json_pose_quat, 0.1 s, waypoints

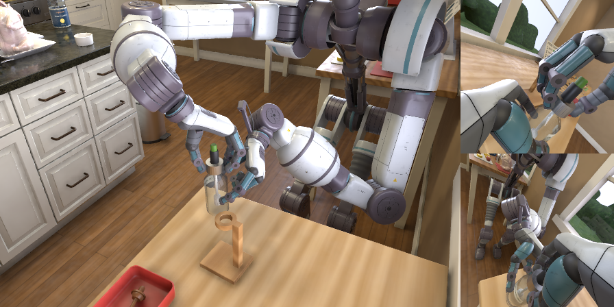R 662 -75 143, 1 1 -100, -78 63 0, 39, tips 21 28 153, 31 87 154, 5 88 155. L 655 -68 62, 79 -39 -46, -42 -90 4, 32, tips 21 -22 153, 22 -93 154, 9 -55 79. Base. Camera 1212 386 636, -67 -50 -54, -59 80 -1
{"right": {"position": [0.662, -0.075, 0.143], "rotation": [0.007, -0.432, 0.902, 0.001], "gripper": 0.039, "thumb": [0.021, 0.028, 0.153], "index": [0.031, 0.087, 0.154], "middle": [0.005, 0.088, 0.155]}, "left": {"position": [0.655, -0.068, 0.062], "rotation": [0.129, 0.837, -0.176, 0.501], "gripper": 0.032, "thumb": [0.021, -0.022, 0.153], "index": [0.022, -0.093, 0.154], "middle": [0.009, -0.055, 0.079]}, "base": [0.000, 0.000, 0.000]}

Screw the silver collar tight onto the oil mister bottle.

{"right": {"position": [0.661, -0.074, 0.143], "rotation": [0.000, -0.559, 0.829, -0.004], "thumb": [0.021, 0.029, 0.152], "index": [0.031, 0.086, 0.154], "middle": [0.005, 0.087, 0.155]}, "left": {"position": [0.655, -0.067, 0.061], "rotation": [0.131, 0.839, -0.174, 0.499], "gripper": 0.018, "thumb": [0.024, -0.057, 0.144], "index": [0.026, -0.059, 0.145]}}
